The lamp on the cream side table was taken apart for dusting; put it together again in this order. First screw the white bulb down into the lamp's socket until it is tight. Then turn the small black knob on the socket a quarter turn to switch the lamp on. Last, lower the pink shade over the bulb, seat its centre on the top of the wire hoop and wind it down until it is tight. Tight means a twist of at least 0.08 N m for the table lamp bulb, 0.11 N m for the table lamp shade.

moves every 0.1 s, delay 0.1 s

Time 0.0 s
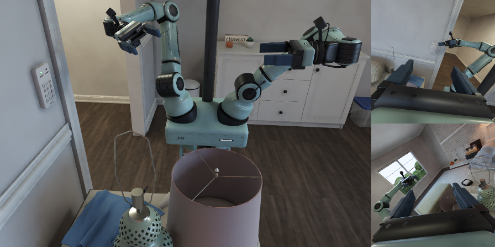C530 R470556483565507424429542444094e481548584 L558556452401507512512494599094e627561518

hold
R500501499
R500507496502500502500
R499516489504500505500
R499529482507500510500
R498543475510500514500
R497558470512498519500
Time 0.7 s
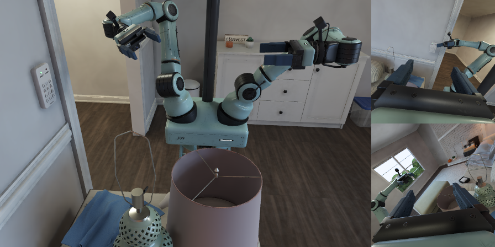C530 R470563478564516425426540446094e480546580 L558556452401507512512494599094e627561518

R496572467514496524500
R495584467516493528500
R493594470516490532500
R492602476516485534500
R491607482515480536500e474492438
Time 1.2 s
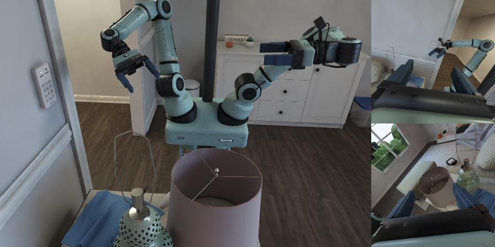C530 R468594466558553438420523445094e472541563 L558556452401507512512494599094e627561518

R491609488513474537500e472496434
R492608493510468536500e470502432
R494604497507463533500e467508432
R497599499504459530500
R501592500500457526500
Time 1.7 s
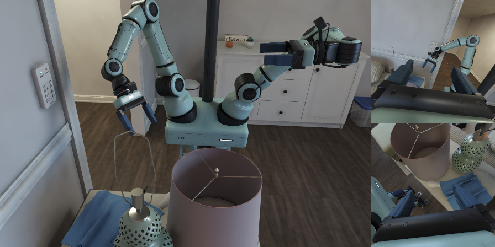C530 R465635463545584469443500418094e459542538 L558556452401507512512494599094e627561518

R506585499497455522500
R512576498493455517500e466529445
R517568496491456513500e468532450
R521559495488459508500e470534457
R525550494487463505500e473534463
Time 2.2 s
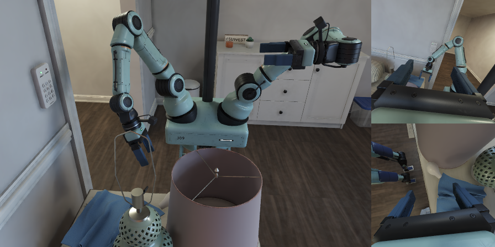C530 R469665462536592486500485401094e446552517 L558556452401507512512494599094e627561518

R527541494487467502500e477532469
R527532494487472501500e480529474
R524525494489477500500e484525480
R520518495491483499500e488520485
R514512497493488499500
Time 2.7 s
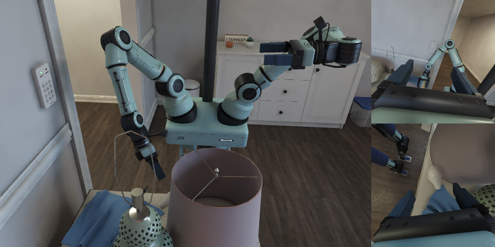C530 R478678459540591486537471412094e438563507 L558556452401507512512494599094e627561518

R509506498
R504503499
hold
hold
hold
